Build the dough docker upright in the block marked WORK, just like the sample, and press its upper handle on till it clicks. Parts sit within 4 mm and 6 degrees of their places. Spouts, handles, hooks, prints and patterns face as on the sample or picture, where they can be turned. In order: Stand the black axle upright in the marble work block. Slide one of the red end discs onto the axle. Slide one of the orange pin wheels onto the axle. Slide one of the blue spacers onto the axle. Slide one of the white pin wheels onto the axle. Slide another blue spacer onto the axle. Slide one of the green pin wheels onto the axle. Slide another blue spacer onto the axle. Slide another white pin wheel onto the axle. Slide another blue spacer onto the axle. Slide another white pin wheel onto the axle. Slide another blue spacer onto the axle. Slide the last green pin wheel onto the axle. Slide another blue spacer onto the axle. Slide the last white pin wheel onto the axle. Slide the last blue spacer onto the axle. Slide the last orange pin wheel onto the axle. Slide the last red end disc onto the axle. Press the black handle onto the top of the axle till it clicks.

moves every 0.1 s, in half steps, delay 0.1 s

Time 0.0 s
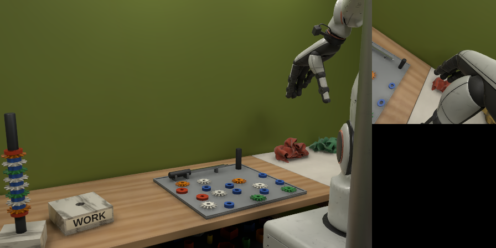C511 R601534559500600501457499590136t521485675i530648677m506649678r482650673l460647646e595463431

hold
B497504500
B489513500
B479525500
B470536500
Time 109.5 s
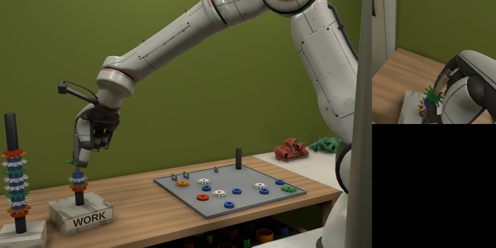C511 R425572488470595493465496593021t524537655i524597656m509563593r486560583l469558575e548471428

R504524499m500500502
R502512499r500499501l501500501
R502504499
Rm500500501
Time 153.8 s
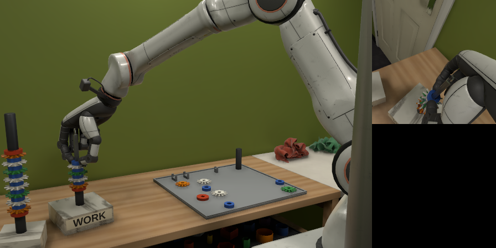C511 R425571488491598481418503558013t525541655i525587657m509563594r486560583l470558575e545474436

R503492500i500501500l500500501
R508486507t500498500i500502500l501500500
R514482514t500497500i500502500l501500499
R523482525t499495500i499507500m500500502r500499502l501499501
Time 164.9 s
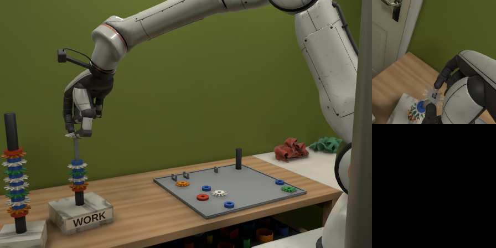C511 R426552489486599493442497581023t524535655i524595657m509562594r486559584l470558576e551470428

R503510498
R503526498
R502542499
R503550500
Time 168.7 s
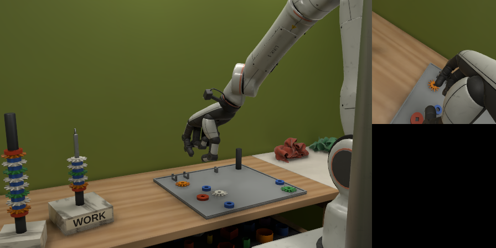C511 R510579526484598492445498583030t523531656i523602658m509562605r486557594l470556585e578463426

R597520538
R595520537
R595522537500500500500
R595524537500502500500
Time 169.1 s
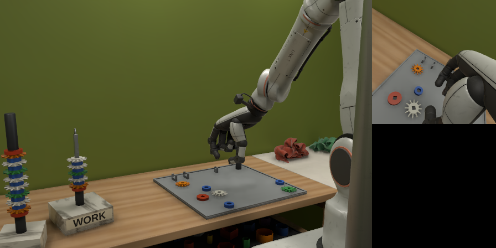C511 R531584534483598491445498584030t523531656i523602658m509562605r486557594l470556585e580464431

R597524536499502498500
R594522535
R595524537499502498500
R595528537
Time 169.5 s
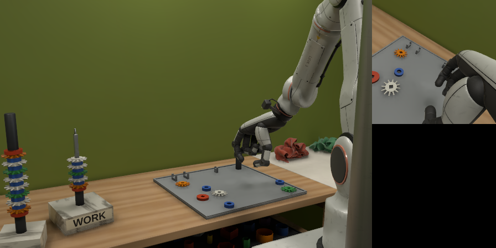C511 R552590542482598490446499584030t523531656i523602658m509562605r486557594l470556585e584466440

R591530535
R583532531
R574534526
R556538519500502500500
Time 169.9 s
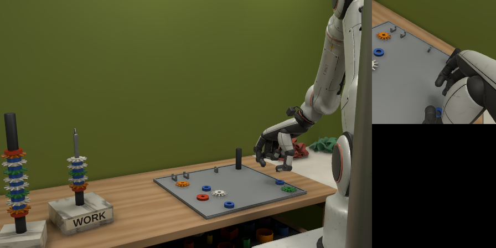C511 R570596549482598490446499584030t523531656i523602658m509562605r486557594l470556585e590470451

R537538514
R519536508
R508528501
R502516499
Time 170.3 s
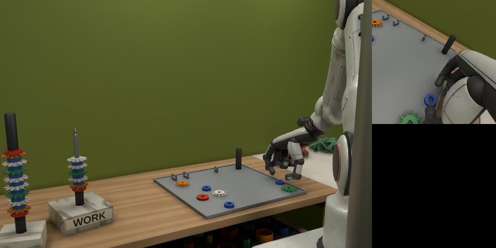C511 R579604553482598489447499585030t523531656i523602658m509562605r486557594l470556585e595475459

hold
hold
hold
hold
hold
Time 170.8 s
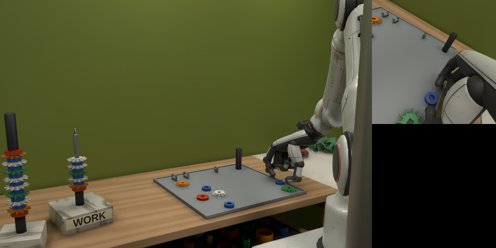C511 R579606553482598490447499585030t523531656i523602658m509562605r486557594l470556585e595476460

R498498497
hold
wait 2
R499506498t501505499i501495499
R499514498
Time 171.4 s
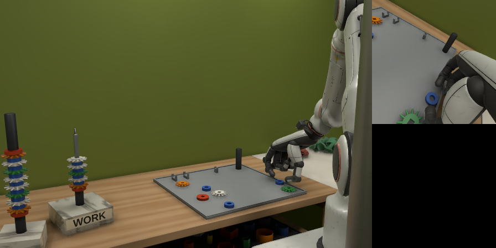C511 R579606553482598490447499585030t523531656i523602658m509562605r486557594l470556585e595476459

R499518498t501504499
R500512497i500495499
R500508497i500494500
Rt501504500
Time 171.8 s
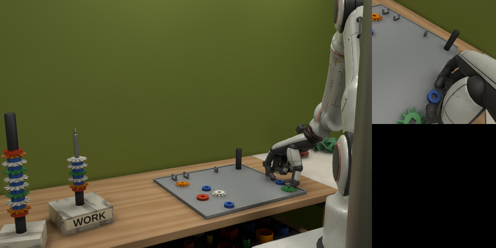C511 R579610553482598490447499585022t524536655i524597657m509562605r486557594l470556585e595477461

Ri501495500
Rt500504500i501495500
Rt500503500i501495500
Rt500503500i500495500
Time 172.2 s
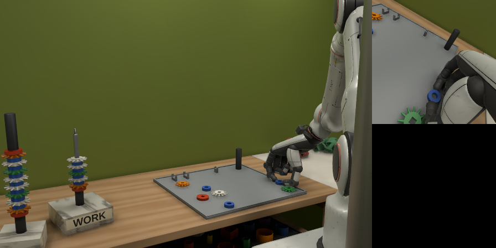C511 R579610553482598490447499585016t524539655i525591657m509562605r486557594l470556585e595477462

Rt500499499i500499499
Rt500501499i500497498m500500498r500500498l500500498
Rt500504498i501495497m500499495r500500496l501500496
Rt500505499r500500496l501501496
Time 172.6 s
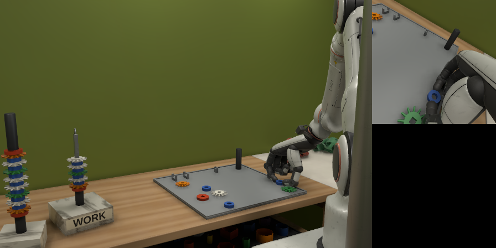C511 R579610553482598490447499585014t524540654i525588656m509562605r486557594l470556584e595477462

R500492500t500507499i501494499m500500495r500500496l501501496
R500482500m500500495r500500496l501501496
R499468498t501507498m500500496r500500496
R500460497m500500496r500501496l500501497
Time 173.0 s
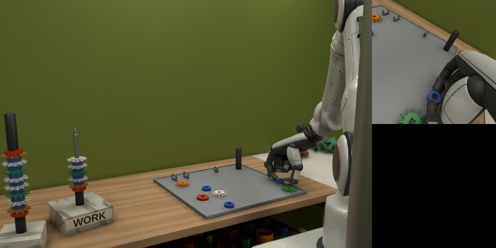C511 R579608553482598490447499585011t524541655i525586657m509561597r486557587l470557578e595477461

R500466497i501494497m500500496r500501496l500501497
R502476499m500500496r500501496l500501497
R500486500m500501496r499501496l500501497
hold
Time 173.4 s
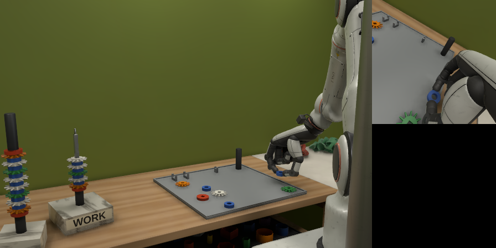C511 R579602553482598490447499585011t524541654i525586656m509561592r486558582l470558574e594474457

Rm500502498r499502498
hold
R498498497
R484496492t501505498i501495498r500502499
R466494486500498500500t501504499i501496499
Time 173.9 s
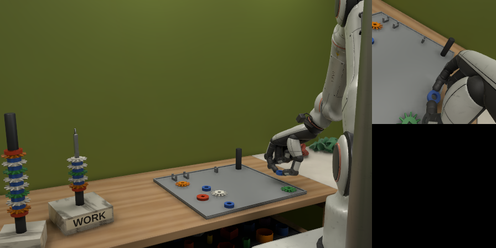C511 R578601553482598490447499585012t524541655i525586656m509564589r486560580l469559573e594474457

R448492480500496500500r500501500
R437492476500496500500t500504499m500500501
R426496471500496500500i500496498r500500501l500500501
R420496469500494500500i500497498m500500502r500500502
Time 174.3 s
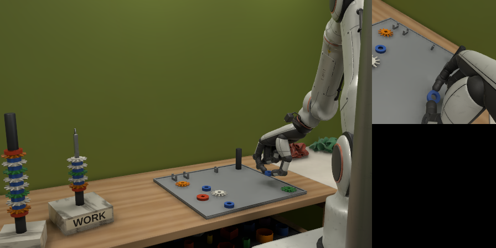C511 R566600548483598489445499584013t525541655i526586657m509564590r486561580l469559573e590472453

R416498467500492500500r500499502l501499502
R416498467500492500500m500499502
R414498469498492501500
R414496469498492501500r500500501
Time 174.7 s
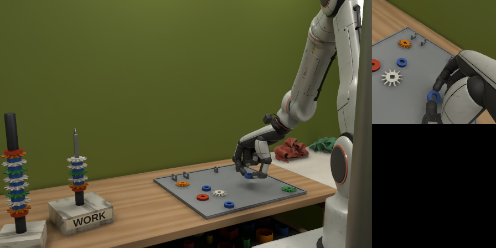C511 R547600541484598488441500580013t524541655i525587656m509563592r486560582l469558575e584470449

R417498469500492503500i500497499m500500501
R416498467500492503500l501500501
R416498467500490500500
R417496469500490500500
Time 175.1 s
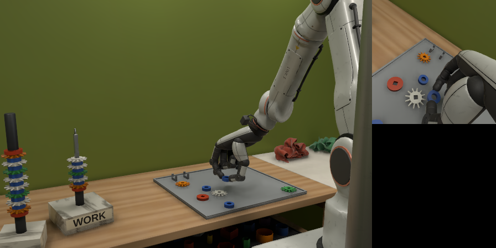C511 R528600535485598486436501576013t524541655i525587656m509563593r486560583l470558575e578469447

R417496469500490503500
R417494469500490503500
R417494469500490503500
R414492469500490503500
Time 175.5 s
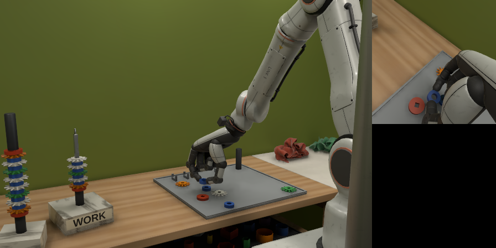C511 R509600528486598485430501571013t524541655i525587656m509563593r486560583l470558575e573469446

R416488467498490501500
R420484469498490501500
R420480469500490503500
R420476469500490503500
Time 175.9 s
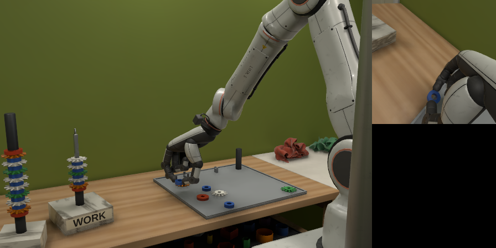C511 R491597521487598483424502565013t524541655i525587656m509563593r486560583l470558575e567470445

R421468471500490503500
R422462472498490501500
R425458473500490500500
R428452473501490502500
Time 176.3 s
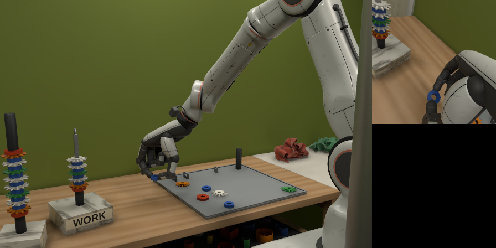C511 R475592515489598481420502560013t524541655i525587656m509563593r486560583l470558575e562470443

R433446474500492503500
R435442475498492501500
R437438476498490501500
R440436476498490501500
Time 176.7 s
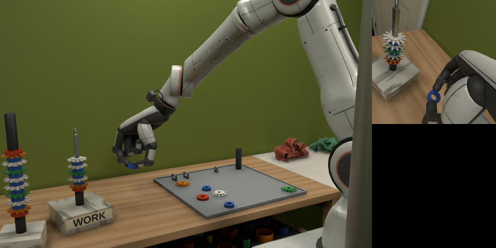C511 R457579509490598480415503553013t524541655i525587656m509563593r486560583l470558575e558470441

R444432478498492501500
R444430478500492503500
R447430478500494503500
R447428475498494501500
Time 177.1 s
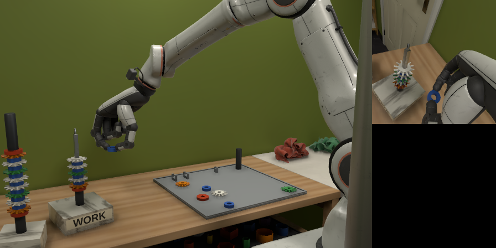C511 R444565504491597479412502548013t524541655i525587656m509563593r486560583l470558575e555471440

R450430476498494501500
R455436475498494501500
R461444477
R467454478500496503500
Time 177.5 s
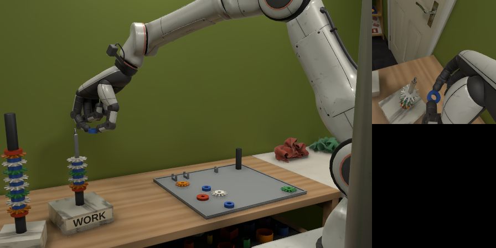C511 R434552499492597478410503544013t524541655i525587656m509563593r486560583l470558575e551472439

R475472479
R482484481
R493492488
R499496496
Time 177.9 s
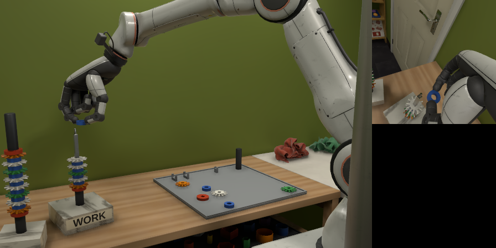C511 R428545494492597478410502543013t524541655i525587656m509563593r486560583l470558575e549473439

hold
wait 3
R504496499
R506496498
hold
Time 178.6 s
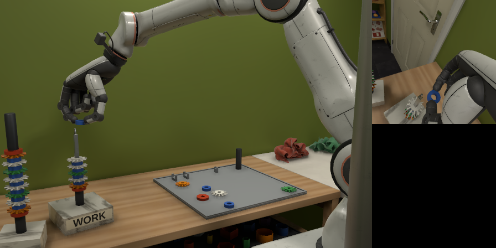C511 R428545494492597478410502543013t524541655i525587656m509563593r486560583l470558575e549473439

R504498499
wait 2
R498498491500500497500
R494498482501500494500
R489498476502500493500
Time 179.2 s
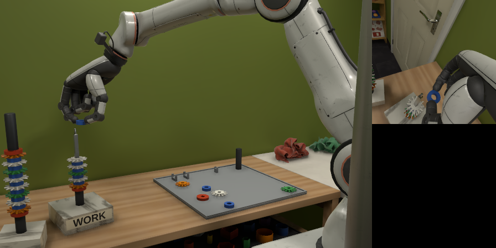C511 R428545493493597478410503543013t524541655i525587656m509563593r486560583l470558575e549473438

R491498476
R495500481
R499502488500500500500
R501506494
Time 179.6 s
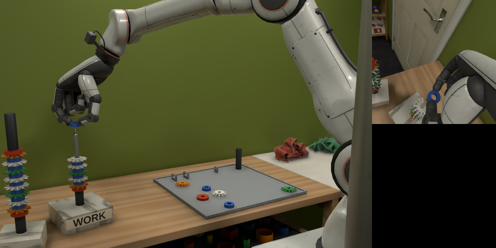C511 R426545489496598479410505543013t524541655i525587656m509563593r486560583l470558575e547473437

R502510496
R503514498
R504514499
R503512500
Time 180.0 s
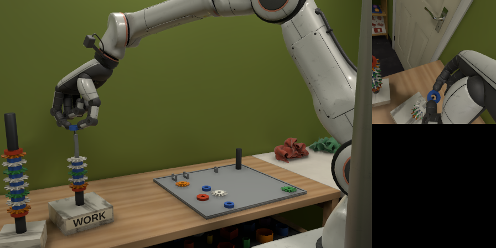C511 R425548488496598479410506543013t524541655i525587656m509563593r486560583l470558575e547474437

R503512500
R502512499
R500514500
R500518500
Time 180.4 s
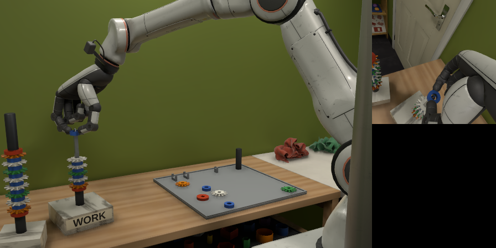C511 R425551488496598479410506543013t524541655i525587656m509563593r486560583l470558575e546474437

R504524499
R504534499
R504540499
R503542498
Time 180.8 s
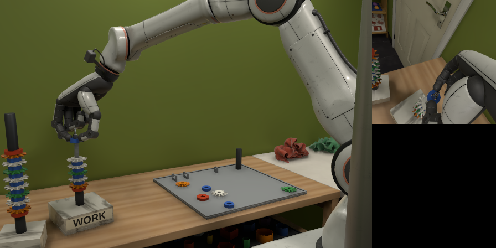C511 R425556488496598479410506543013t524541655i525587656m509563593r486560583l470558575e545475438

R503536498
R503528498
R503518500
R503508500
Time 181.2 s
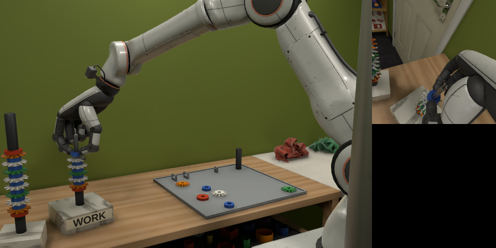C511 R425566488496598479410506543013t524541655i525587656m509563593r486560583l470558575e544476439

hold
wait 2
Rt500502499i500499500
R503496498t500500501i500499500
Rt500499500i500501500
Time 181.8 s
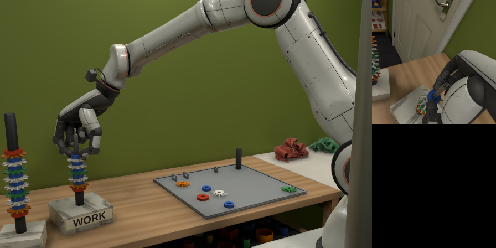C511 R425567488496598479410505543013t524541655i525587656m509563593r486560583l470558575e544476439

Rt500498500i500502500
Rt500498499i500503499
Rt500497500i500503500
Rt499493500i499509500m500499505r500499503l500499502
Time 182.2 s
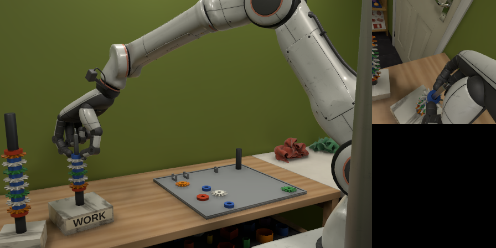C511 R425567488496598479410506543017t524538655i525589656m509563593r486560583l470558575e544476439

Rt497491505i498513503m500499508r499501505l501497504
Rt499494503m500500508r499501505l501497504
Rm500500506r500500503l501498504
Rt500500499m499500504r500500503
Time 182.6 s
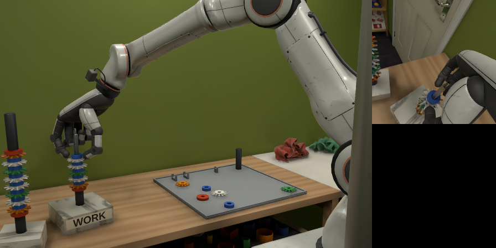C511 R425567488496598479410506543031t523530658i523602659m509562602r485560588l470555580e544476439

R503496500r500499502l500500502
R503494500m500500501r500499502l500501502
R506488508r500499502
R512482518r500499502l501501502
